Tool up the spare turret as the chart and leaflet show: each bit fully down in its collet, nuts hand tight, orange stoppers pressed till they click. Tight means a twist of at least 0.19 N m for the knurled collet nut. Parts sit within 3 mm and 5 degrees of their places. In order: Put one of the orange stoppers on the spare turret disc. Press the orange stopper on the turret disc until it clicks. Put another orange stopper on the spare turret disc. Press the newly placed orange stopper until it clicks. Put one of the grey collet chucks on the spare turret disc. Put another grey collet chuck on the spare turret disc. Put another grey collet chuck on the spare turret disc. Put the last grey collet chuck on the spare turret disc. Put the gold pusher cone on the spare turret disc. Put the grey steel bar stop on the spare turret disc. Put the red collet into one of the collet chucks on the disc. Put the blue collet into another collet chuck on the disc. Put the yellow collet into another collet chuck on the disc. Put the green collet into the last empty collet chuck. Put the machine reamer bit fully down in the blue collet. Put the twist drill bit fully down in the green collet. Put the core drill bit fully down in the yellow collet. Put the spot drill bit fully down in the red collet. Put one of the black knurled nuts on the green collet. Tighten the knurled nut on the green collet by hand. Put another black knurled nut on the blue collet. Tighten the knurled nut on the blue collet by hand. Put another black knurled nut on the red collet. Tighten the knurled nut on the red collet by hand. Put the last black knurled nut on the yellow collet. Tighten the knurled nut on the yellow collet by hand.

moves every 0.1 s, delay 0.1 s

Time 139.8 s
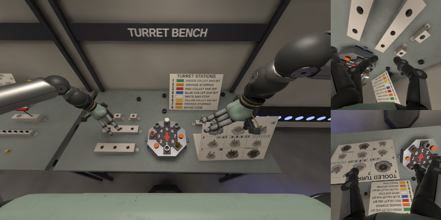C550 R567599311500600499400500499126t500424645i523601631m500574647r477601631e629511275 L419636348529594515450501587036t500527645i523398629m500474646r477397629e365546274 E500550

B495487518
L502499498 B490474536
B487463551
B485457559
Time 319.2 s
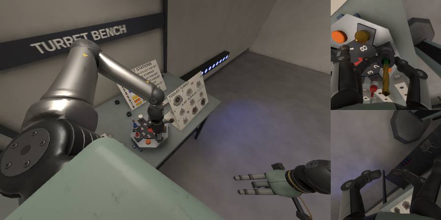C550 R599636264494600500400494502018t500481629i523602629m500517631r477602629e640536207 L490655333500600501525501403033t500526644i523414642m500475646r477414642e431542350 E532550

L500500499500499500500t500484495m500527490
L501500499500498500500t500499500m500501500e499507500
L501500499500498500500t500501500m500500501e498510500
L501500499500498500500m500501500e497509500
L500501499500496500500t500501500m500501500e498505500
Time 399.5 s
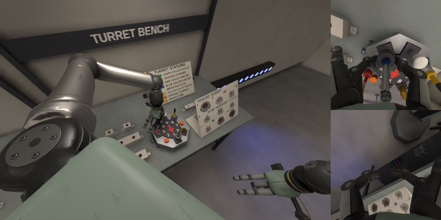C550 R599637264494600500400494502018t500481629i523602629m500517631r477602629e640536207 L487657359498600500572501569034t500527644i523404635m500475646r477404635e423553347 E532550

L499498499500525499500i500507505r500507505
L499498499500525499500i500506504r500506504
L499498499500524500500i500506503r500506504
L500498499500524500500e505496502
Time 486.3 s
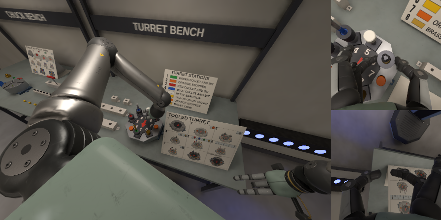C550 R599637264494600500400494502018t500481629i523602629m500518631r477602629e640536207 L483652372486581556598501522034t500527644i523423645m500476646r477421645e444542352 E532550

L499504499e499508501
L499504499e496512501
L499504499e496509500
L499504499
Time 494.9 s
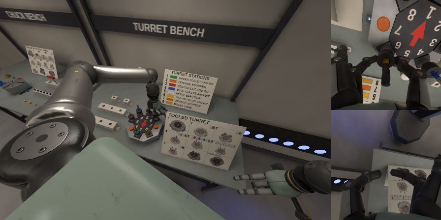C550 R599637264494600500400494502018t500481629i523602629m500517631r477602629e640536207 L482655373500600501401500515034t500527644i523411639m500475646r477412640e419559345 E532550

L499501499500544500500
L499500499500545500500r500501501
L499501499500545501500i500505502r500501501
L499501500500545501500i500505502r500501500
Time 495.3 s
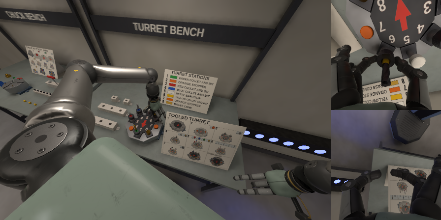C550 R599637264494600500400494502018t500481629i523602629m500517631r477602629e640536207 L482655373500600501437499578034t500527644i523418643m500475646r477414642e419558346 E532550

L499501500500545500500i500505502r500498498
L499501499501544500500
L499500500501544500500
L499501500500545501500
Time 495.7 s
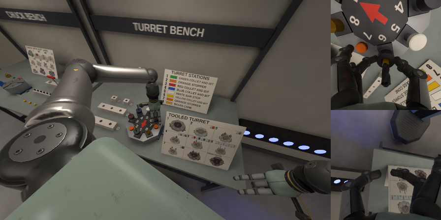C550 R599637264494600500400494502018t500481629i523602629m500517631r477602629e640536207 L482655373501600501499499600034t500527644i523422645m500475646r477417644e419557346 E532550

L499501500500545501500
L499501500501544500500
L499500500501544500500
L499500500500544500500
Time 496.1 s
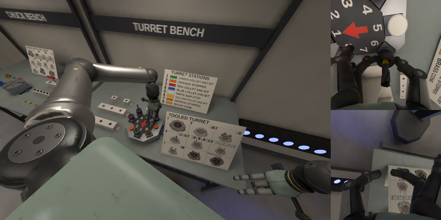C550 R599637264494600500400494502018t500481629i523602629m500518631r477602629e640536207 L482655373501600501561498579034t500527644i523422645m500475646r477417644e419556346 E532550

L499501500500544500500
L499501500500544500500
L499501500501544500500
L499501500501539500500
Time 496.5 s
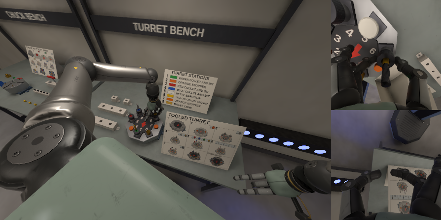C550 R599637264494600500400494502018t500481629i523602629m500518631r477602629e640536207 L482655373501600500595499532034t500527644i523422645m500475646r477417644e420555346 E532550

L499500500500522500500
hold
L499501500500501500500
hold
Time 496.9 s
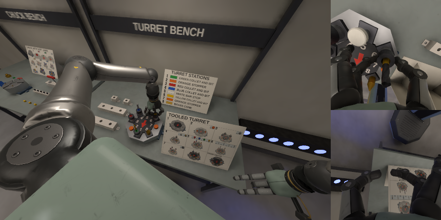C550 R599637264493600500400494502018t500481629i523602629m500517631r477602629e640536207 L482655373501600500600499504034t500527644i523422645m500475646r477417644e420555346 E532550

hold
L499499499500500500500
hold
hold
hold
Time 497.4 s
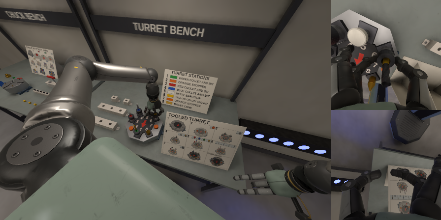C550 R599637264494600500400494502018t500481629i523602629m500517631r477602629e640536207 L482655373501600500600499504034t500527644i523422645m500475646r477417644e420554346 E532550

hold
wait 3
L499500499500499500500t500481494m500528489r500495497
L499501500501498500500t500492498m500512497r500498499
L499501500501496500500t500501500m500500501r500501500
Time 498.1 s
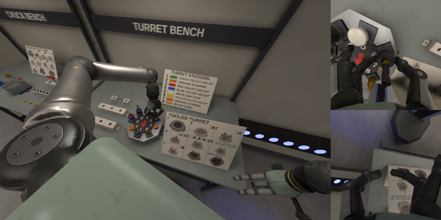C550 R599637264494600500400494502018t500481629i523602629m500518631r477602629e640536207 L482655373501600500600499505034t500527644i523422645m500475646r477416643e420554346 E532550

L499500500500491499500m500499500r500501501
L499501500500474499500
L499501500500458500500t500501500
L499500499500451500500t500502500i500494497m500498500r500496497
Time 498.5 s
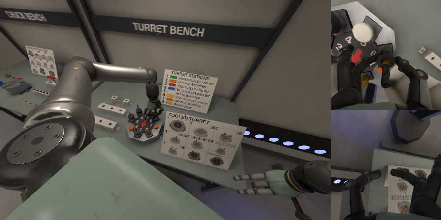C550 R599637264494600500400494502018t500481629i523602629m500517631r477602629e640536207 L482656373501600501595499532039t500529645i523422645m500473646r477417643e419555346 E532550

L500499499500449499500t500503500m500497500
L500498498500448499500t500502500r500497498
L500499499500448500500i500494497r500497498e503502501
L500499499500450500500i500491495r500494496
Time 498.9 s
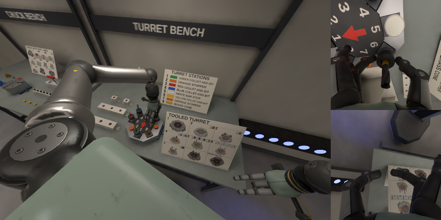C550 R599637264494600500400494502018t500481629i523602629m500518631r477602629e640536207 L482656373501600501545499589044t500531645i523417642m500470646r477413641e418558345 E532550

L501499499500450500500t500501500i500489493r500489492
L500499499500449500500i500489493r500488491
L499499499500448500500i500491493r500491493
L499499499501449499500i500493494r500494495
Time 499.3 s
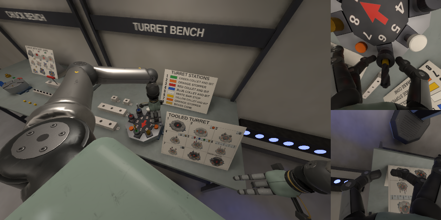C550 R599637264494600500400494502018t500481629i523602629m500517631r477602629e640536207 L482656373500600501462499592045t500532645i523403633m500470646r477401632e419560345 E532550

L499500499501449499500i500495496e503503501
L500499499500449500500e504497502
L500499499500450500500r500499499e505494503
L500499499500450499500
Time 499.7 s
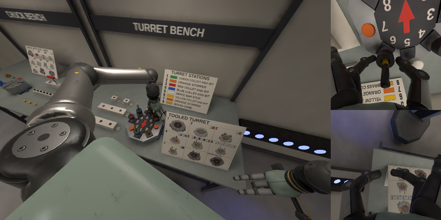C550 R599637264494600500400494502018t500481629i523602629m500517631r477602629e640536207 L482656373500600502408499540045t500532645i523397629m500470646r477398630e419559345 E532550

L500499499500450499500
L499499499500449500500e503500501
L499499499500448500500e504497502
L500499499500448499500
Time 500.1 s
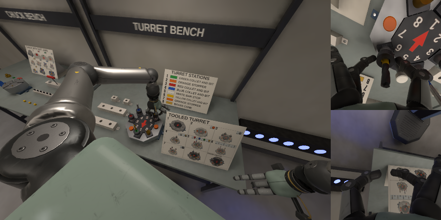C550 R599637264494600500400494502018t500481629i523602629m500518631r477602629e640536207 L482656373499600501403500475045t500532645i523398629m500470646r477398629e419560345 E532550

L500500499500449499500
L500499499500449500500e503500501
L499499499500453500500e503493502
L500499499500470500500
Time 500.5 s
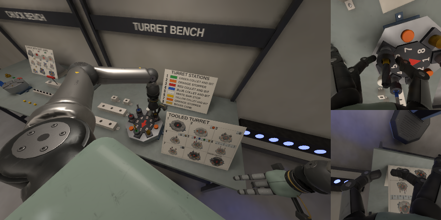C550 R599637264494600500400494502018t500481629i523602629m500517631r477602629e640536207 L482656373500600501455500411045t500532645i523398629m500470646r477398629e419559345 E532550

L500499499500489500500
hold
hold
Lt500499500m500501500
L499500498500502500500t500496500m500505500
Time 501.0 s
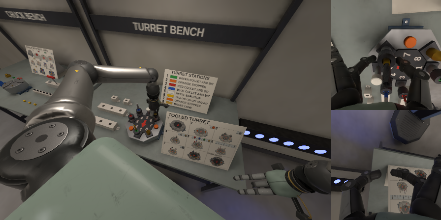C550 R599636264494600500400494502018t500481629i523602629m500517631r477602629e640536207 L482655373500600500464500407045t500532645i523398629m500470646r477398629e420558346 E532550

L499500498500504500500
L500499499500509500500t500496500m500504500
L500499499500525500500t500496500m500499500
L500499499500542500500t500494499m500509498r500501501
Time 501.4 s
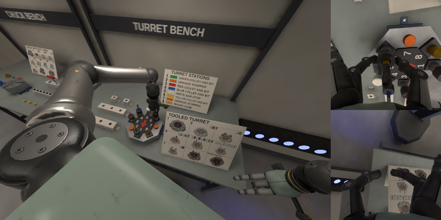C550 R599636264494600500400494502018t500481629i523602629m500517631r477602629e640536207 L482655373500600500453500412038t500529645i523398629m500473646r477398629e419558346 E532550

L499499499500550500500t500481494i500503502m500529489r500505504
L499499499500551500500t500470488i500506505m500545477r500506505e504495502
L499499499500550500500t500469487i500506505m500545475r500506505
L500498499501552500500t500471488i500506505m500544477r500506505
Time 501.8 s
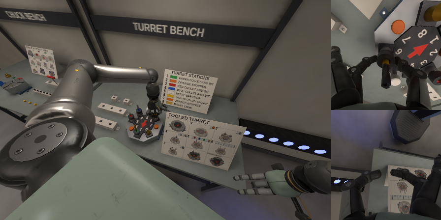C550 R599637264494600500400494502018t500481629i523602629m500517631r477602629e640536207 L482656373500600501403500475034t500527644i523402633m500475646r477403634e420557346 E532550

L499498499501551500500t500473489i500506505m500540480r500507505
L499498499500551501500t500475491i500507505m500537483r500507505e504494502
L499498498500552501500t500477491i500506504m500536484r500507504
L499498498500552501500t500478492m500534485r500507504
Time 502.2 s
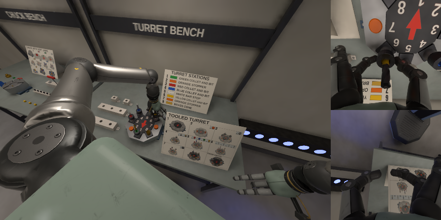C550 R599637264494600500400494502018t500481629i523602629m500517631r477602629e640536207 L482657373500600502413499549034t500527644i523410639m500475646r477411640e420556346 E532550

L499498498500552500500i500504502m500534486r500507504e503494502
L499498498500552500500t500479492i500504502m500533486r500507504
L499498498500551501500i500504502
L499498498500551501500t500479493i500505502
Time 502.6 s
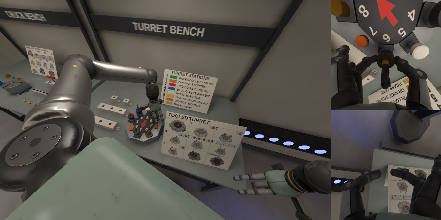C550 R599636263494600500400494502018t500481629i523602629m500518631r477602629e640536207 L482656373501600501473499596035t500527644i523415642m500475646r477419644e420553346 E532550

L499498498500551500500e504493503
L499499498501551500500i500505502
L499498498501550500500
L499498498500551501500
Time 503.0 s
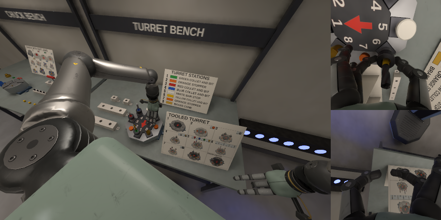C550 R599636263494600500400494502018t500481629i523602629m500517631r477602629e640536207 L482656373501600501547498588035t500527645i523421644m500475646r477420645e420550346 E532550

L500499499500551501500i500502501m500531487r500501500
L500498499500551500500t500479493e505492502
L499498498500551500500m500530488r500501500
L499498498500548500500r500501500
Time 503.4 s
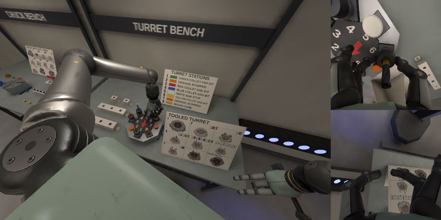C550 R599637264494600500400494502018t500481629i523602629m500517631r477602629e640536207 L482656373501600501595499531035t500527645i523422645m500475646r477421645e422548347 E532550

L499498498500531500500
hold
hold
hold
